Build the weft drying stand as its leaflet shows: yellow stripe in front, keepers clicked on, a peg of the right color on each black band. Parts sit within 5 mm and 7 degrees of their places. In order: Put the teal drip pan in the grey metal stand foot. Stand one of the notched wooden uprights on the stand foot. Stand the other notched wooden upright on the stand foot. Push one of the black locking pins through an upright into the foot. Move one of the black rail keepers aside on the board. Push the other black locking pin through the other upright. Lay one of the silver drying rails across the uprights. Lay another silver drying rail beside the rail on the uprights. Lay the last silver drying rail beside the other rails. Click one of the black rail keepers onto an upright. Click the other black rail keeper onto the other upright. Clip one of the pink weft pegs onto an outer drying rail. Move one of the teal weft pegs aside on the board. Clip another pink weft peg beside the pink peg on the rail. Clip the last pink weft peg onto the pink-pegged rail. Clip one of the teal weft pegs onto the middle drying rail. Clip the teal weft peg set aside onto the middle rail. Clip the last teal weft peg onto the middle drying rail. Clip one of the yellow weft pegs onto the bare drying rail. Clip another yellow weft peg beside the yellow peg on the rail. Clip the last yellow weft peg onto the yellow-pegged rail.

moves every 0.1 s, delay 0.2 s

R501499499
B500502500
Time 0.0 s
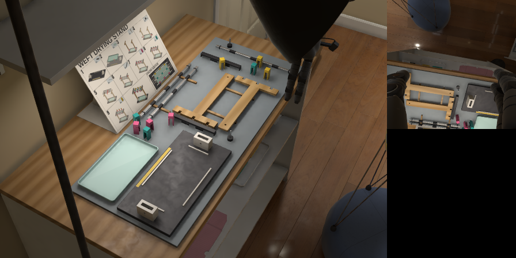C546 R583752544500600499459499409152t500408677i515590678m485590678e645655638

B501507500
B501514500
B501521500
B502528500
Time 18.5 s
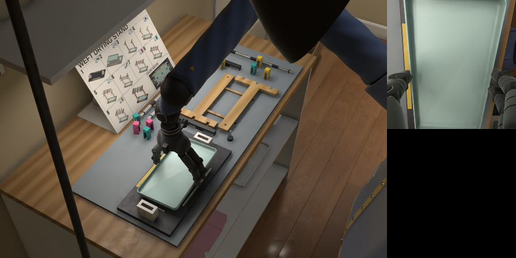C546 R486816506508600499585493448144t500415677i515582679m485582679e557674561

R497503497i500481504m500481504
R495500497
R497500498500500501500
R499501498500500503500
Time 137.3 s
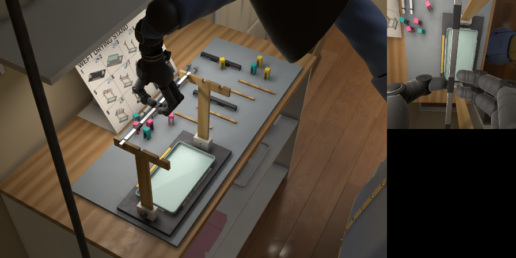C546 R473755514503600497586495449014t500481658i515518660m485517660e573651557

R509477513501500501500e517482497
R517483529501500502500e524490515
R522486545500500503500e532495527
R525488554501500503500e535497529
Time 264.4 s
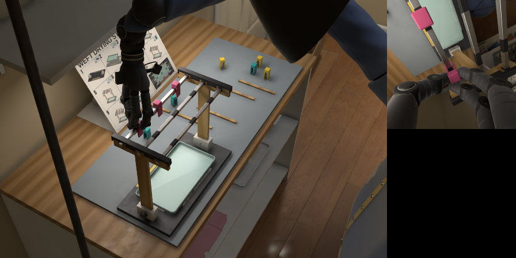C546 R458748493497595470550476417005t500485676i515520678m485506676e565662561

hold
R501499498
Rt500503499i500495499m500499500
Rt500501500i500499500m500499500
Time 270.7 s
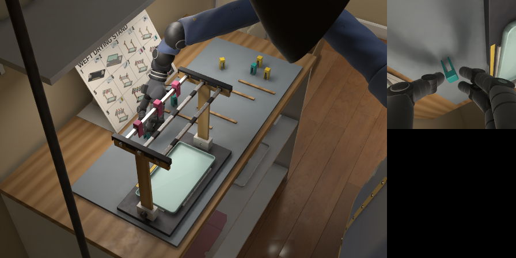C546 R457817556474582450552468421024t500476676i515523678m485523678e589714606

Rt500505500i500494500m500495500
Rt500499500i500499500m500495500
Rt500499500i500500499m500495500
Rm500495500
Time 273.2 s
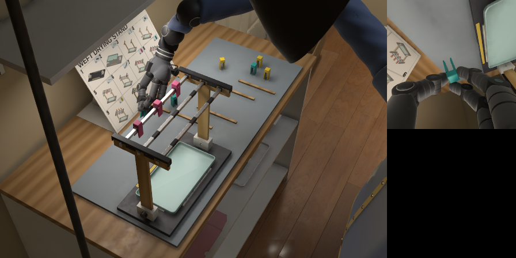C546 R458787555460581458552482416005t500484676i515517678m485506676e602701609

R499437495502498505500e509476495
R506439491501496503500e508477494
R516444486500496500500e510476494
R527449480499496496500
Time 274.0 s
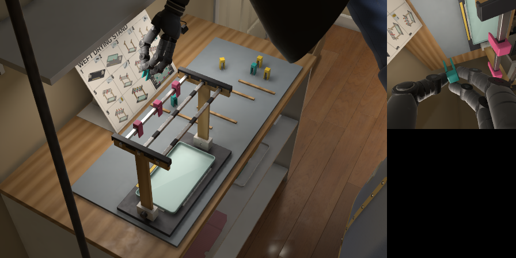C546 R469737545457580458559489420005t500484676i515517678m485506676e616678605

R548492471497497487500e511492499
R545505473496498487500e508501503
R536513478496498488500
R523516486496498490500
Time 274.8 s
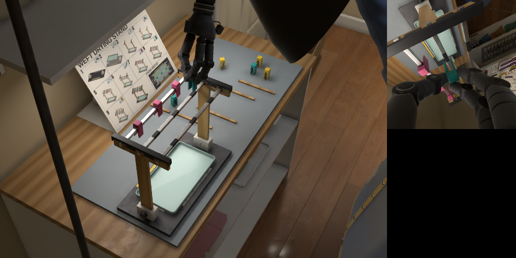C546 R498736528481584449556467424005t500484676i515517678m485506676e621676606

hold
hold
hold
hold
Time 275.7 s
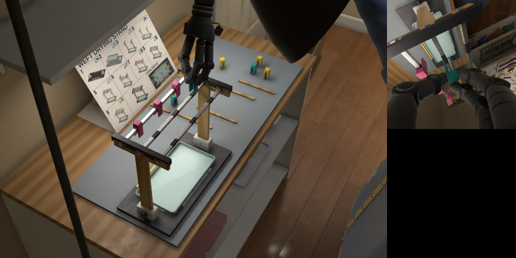C546 R498737528482584449556466425005t500484676i515517678m485506676e620676606

R500503498
R500503498
R500504498
R500504498
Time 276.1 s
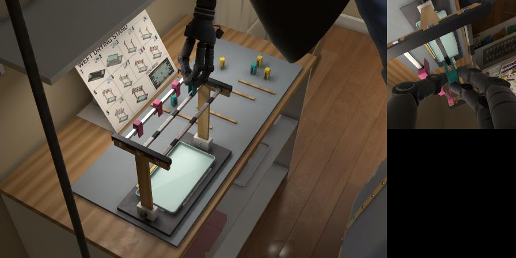C546 R497739528479585451558470424005t500484676i515517678m485506676e621677606

R501504498
R501503498
R501504499
R500504499
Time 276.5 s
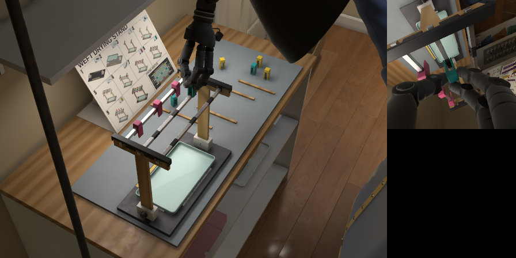C546 R497742528479585451558470424005t500484676i515517678m485506676e621678607

R500504498
R501504498
R501505498
R501505499e501502501
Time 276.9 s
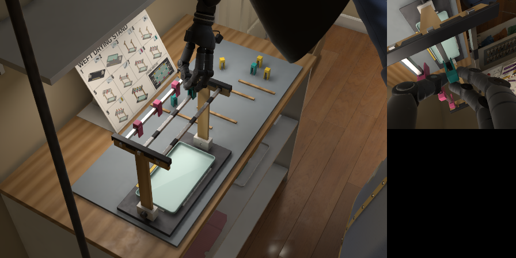C546 R497744528479585451558470424005t500484676i515517678m485506676e621679607

R500505499
R501504498
R501505498i500486494m500500501
R501504499
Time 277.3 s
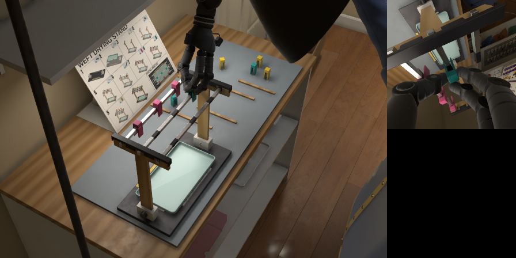C546 R497746528479585451558470424005t500484676i515517678m485506676e621680608

R501502499
hold
hold
R500499498t500504499i500493498
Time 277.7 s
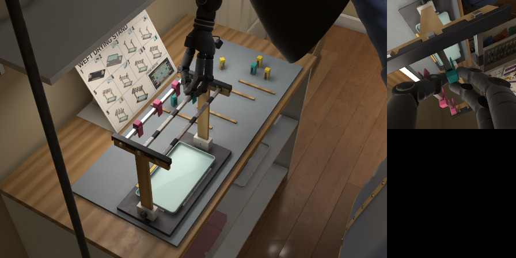C546 R497748528479585451558470424006t500484676i515517678m485506677e621681608

Rt500501500i500499500
Rt500499500i500501500m500502500
Rt500497500i500502500m500503500
Rt500496500i500503500m500505500
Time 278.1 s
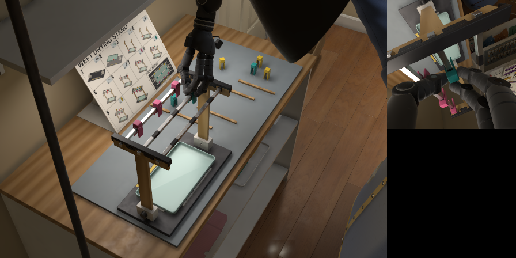C546 R497748528479585451558470424007t500483676i515518678m485506678e621681608

Rt500492500i500507499m500513500
Ri500507499m500515500
Rt500497500i500505500
Ri500500501
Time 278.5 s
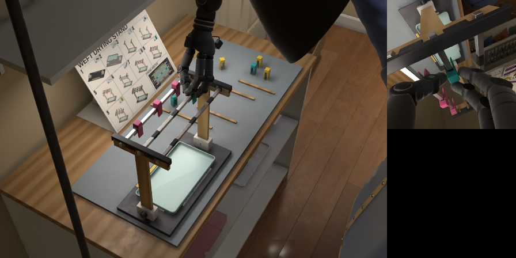C546 R497748528479585451558470424016t500479676i515522678m485512677e621681608

Ri500498500
Ri500497500
Rm500500501
hold
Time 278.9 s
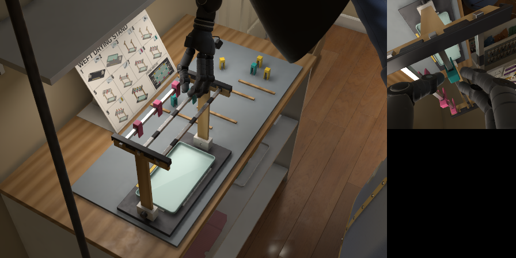C546 R497748528479585451558470424026t500475676i515524678m485524678e621681608

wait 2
R501489499
R501479500500501500500
R503477504500507499500
R505482512500514498500
R509485526501521497500e526501507
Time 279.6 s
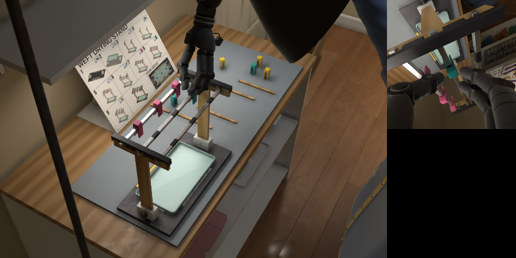C546 R497744529479585451557470424026t500475676i515523678m485524678e621679608

R512487537501525497500e531502508
R511492540500526497500e530505509
R507498540500527496500
R503505539500528495500
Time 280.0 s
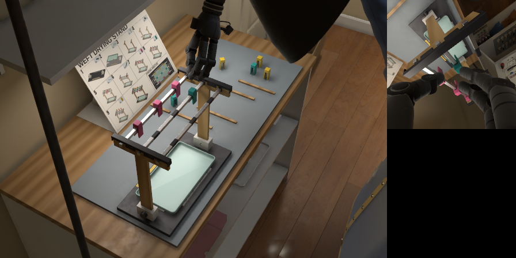C546 R500738539469586459533469411026t500476676i515523678m485524678e631679610

R501509537501528495500
R500514534501528496500
R498517532501527496500e505506503
R496523531500528496500e500506502
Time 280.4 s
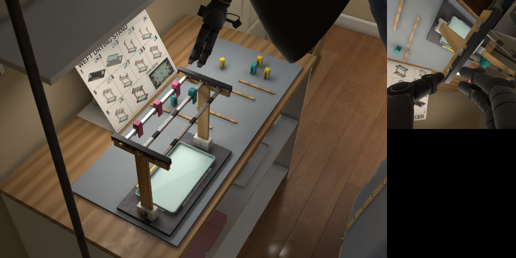C546 R502740557461588472493467406026t500476676i515523678m485524678e639682613

R493528529501528496500e493506501
R491534528501528495500e487507501
R489539528501529495500e481508500
R486545528501529496500e476510500
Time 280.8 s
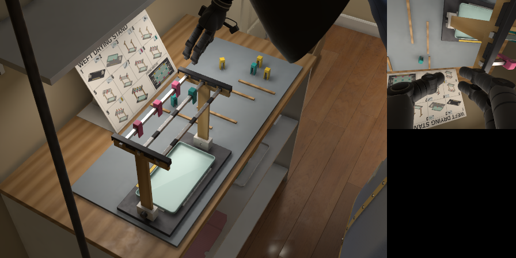C546 R501750572458590488455467417026t500476676i515523678m485524678e639685614

R484550526501528496500e471512499
R483553524501526496500e467514498
R481554523501524497500e464517497
R480554522501522497500e463518496
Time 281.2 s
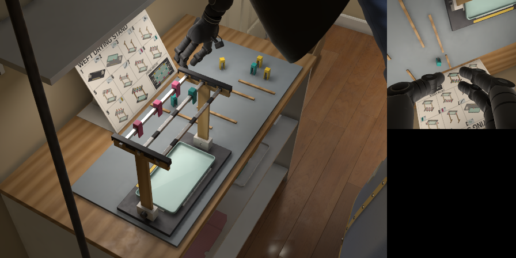C546 R495769585463593504423471443026t500476676i515523678m485524678e630688613

R479554520501520498500e462520495
R481553517501518498500e462522494
R484548513501516498500e466522494
R490538507501512499500
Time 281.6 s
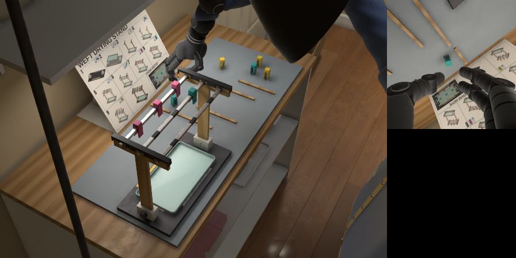C546 R487792595471595514407476472026t500476676i515523678m485524678e614694612

R495527503501508500500
R499513500501504500500
hold
hold
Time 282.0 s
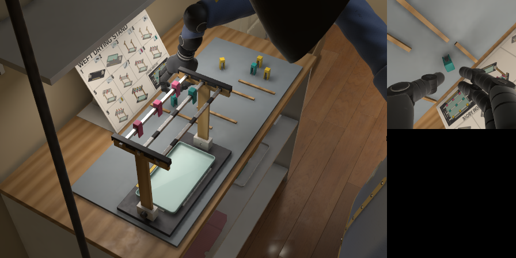C546 R482809600476595519403478490026t500476676i515523678m485524678e604701610

hold
R500499498
hold
R499499498
hold
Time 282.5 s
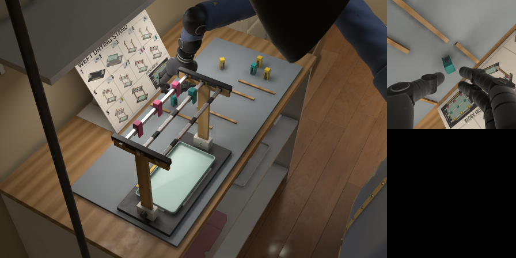C546 R482811600477595520403478490026t500476676i515523678m485524678e603702610

hold
hold
R502506498501501500500
R502513497
R502515498500501500500
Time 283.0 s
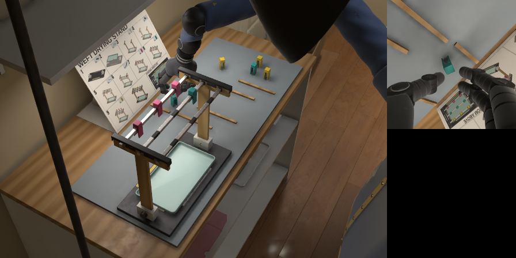C546 R482811600477595520403478490026t500476676i515523678m485524678e602703609

R501511499
R501505498
R500501498
R500498498
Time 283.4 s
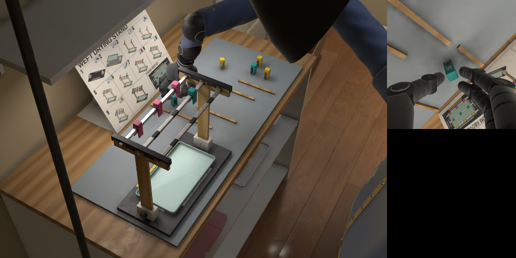C546 R482817600477595521403478492026t500476676i515523678m485524678e602705610

hold
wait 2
R501498499e498499499
R501497500
hold
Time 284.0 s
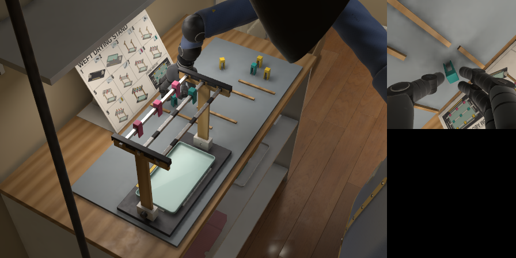C546 R482817600477595521403478492026t500476676i515523678m485524678e601705610

hold
hold
Rt500505500i500495500m500494500
hold
Rt500505500i500495500m500494500
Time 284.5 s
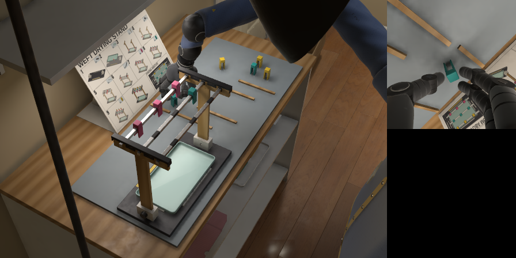C546 R482817600477595521403478492025t500476676i515523678m485523678e602705610

Rt500505500i500495500m500494499
Rt500505500i500495500m500494500
Rt500499500i500500499m500494500
Rt500499500i500500499m500495500
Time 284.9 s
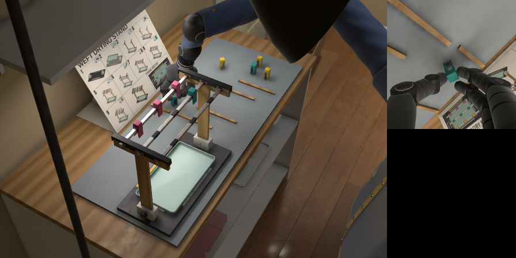C546 R482817600477595521403478492012t500482677i515518679m485515678e602705610

Rm500494500
Rt500503499i500498500m500499499
Rt500507498i500495499m500497498
Rt500510496i500492498m500495497
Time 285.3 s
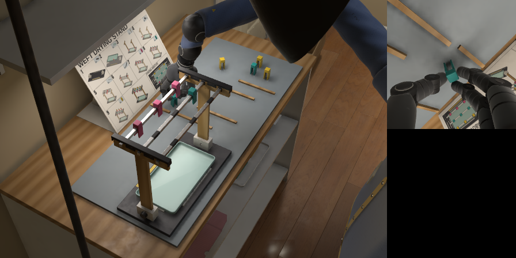C546 R482817600477595521403478492011t500481677i515519678m485509678e602705610

Rt500510496i500491497m500494498
Ri500489496m500495498
hold
Rm500498499
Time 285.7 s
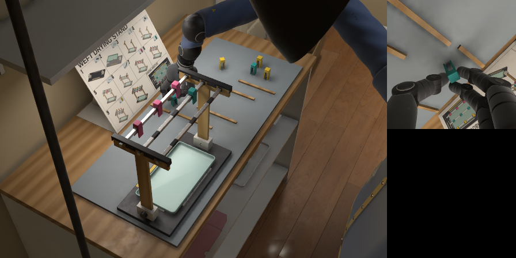C546 R482817600477595521403478492005t500484676i515519678m485505676e601705610

hold
hold
R501487498500499500500
R500473498500497500500
R500456493500493500500
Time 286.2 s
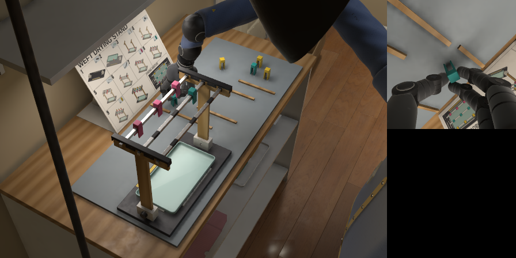C546 R482816600477595521403478491005t500484676i515519678m485505676e602704610

R500446488500489500500e509477497
R500440481500486499500e509472495
R499437476500484499500e507472493
R499437473499483499500e506473492
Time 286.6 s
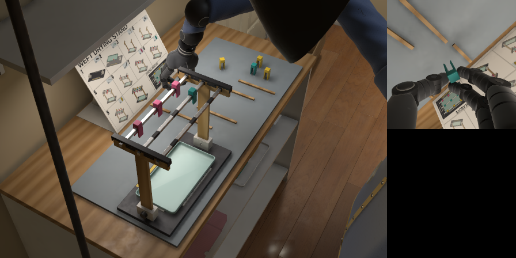C546 R482798597474595518405478480005t500484676i515518678m485505676e605698609

R498437471499483499500e505473491
R499437469500482499500e503473490
R499439467500481499500e502474489
R499440464499479499500e501474487
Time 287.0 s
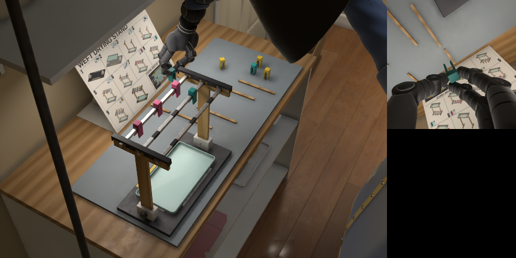C546 R481769584471595510414479454005t500484676i515518678m485505676e609682605

R499442462499477499500e499475486
R499444460499476499500e497476485
R500447457499475499500e494477484
R501453454499473499500e493479484
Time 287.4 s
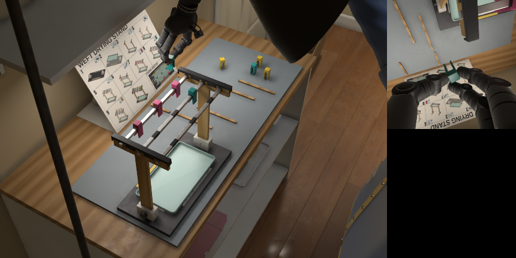C546 R481745568470595500433479429005t500484676i515518678m485505676e610670599

R501458452499472499500e493474479
R502466450499471499500i500488496e497462471
R503472448499470499500e497460468
R504480447499469499500e491473473
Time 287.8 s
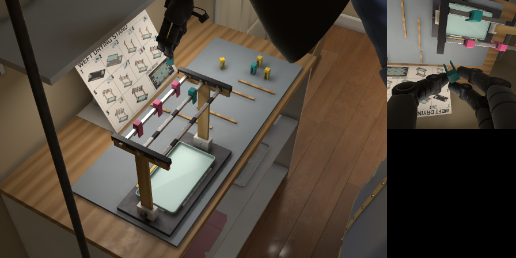C546 R481729551473596489462479410005t500484676i515518678m485505676e609662593

R503490446499469498500e484486479
R503502447499470498500e479494483
R502511447498470499500e477498485
R503522449498471499500
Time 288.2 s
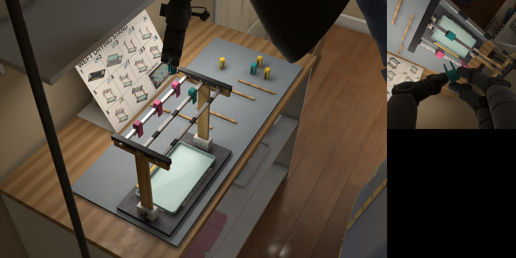C546 R483722529482596479504480402005t500484676i515518678m485504676e606649581

R503528454499473498500
R502527467499478499500e473513494
R500521481499484499500e481514500
R501512493499492500500e490510503
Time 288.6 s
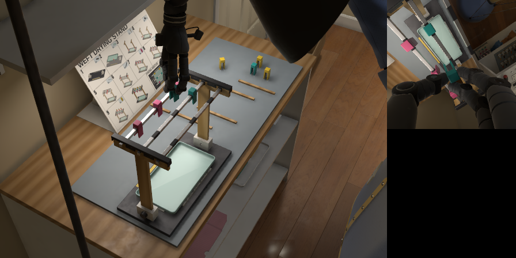C546 R484732509494596473542478412005t500484676i515518678m485504676e595648574

hold
hold
R501499498
hold
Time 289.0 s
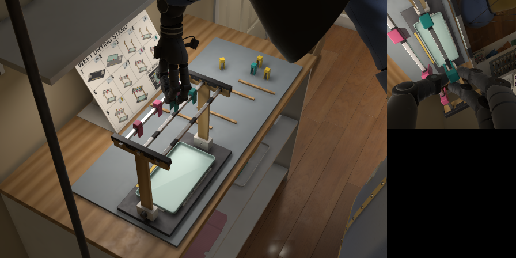C546 R484737507497596472551478417005t500484676i515518678m485504676e591651574

hold
hold
hold
hold
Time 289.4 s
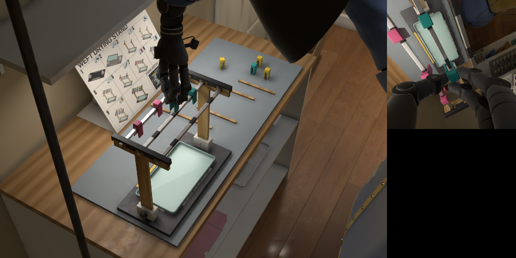C546 R484737506497596472551477417005t500484676i515518678m485504676e591651574

R501499498
hold
Rt500507498i500487495
R501499499
hold
R501500498
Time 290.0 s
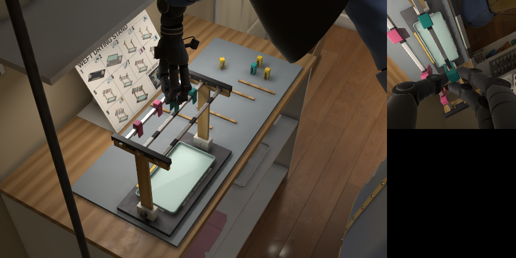C546 R484737506497596472551477417005t500484676i515518678m485504675e591651574

R500501498499500500500
R500503499
R500503499498500500500
R501503498
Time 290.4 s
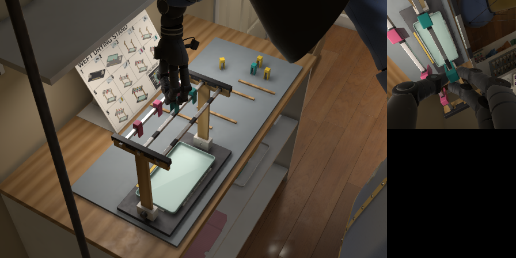C546 R484738506497596471551477417005t500484676i515518678m485504675e591652574

R501503498
R501503498
R500503498
R500504498
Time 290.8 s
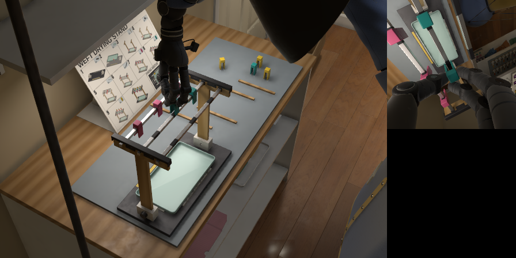C546 R484740507497595470551476418005t500484676i515518678m485504675e590654576

R501504498
R501505498
R501504498
R500504499
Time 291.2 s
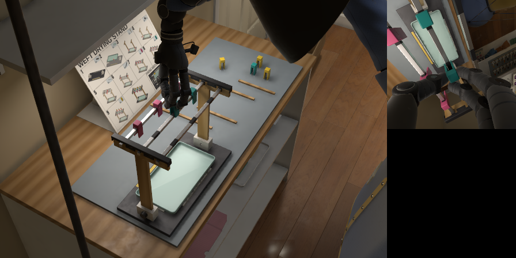C546 R484742506497595470551475418005t500484676i515518678m485504675e590655577

R500504499
R501505498
R501504498
R501504498
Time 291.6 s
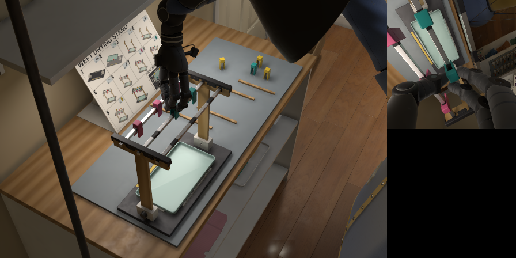C546 R484745507497595470551475418005t500484676i515518678m485504675e589657578

R501504499
R501505499
R501505498
R501504498
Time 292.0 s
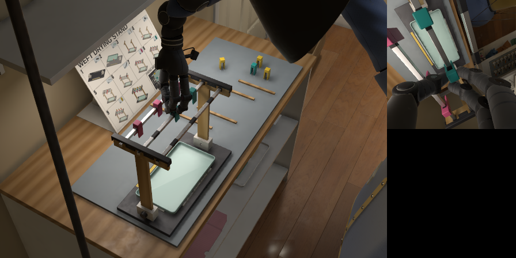C546 R484747507497595470551475418005t500484676i515518678m485504675e589658579

hold
hold
hold
Rt500504499i500493498m500499500
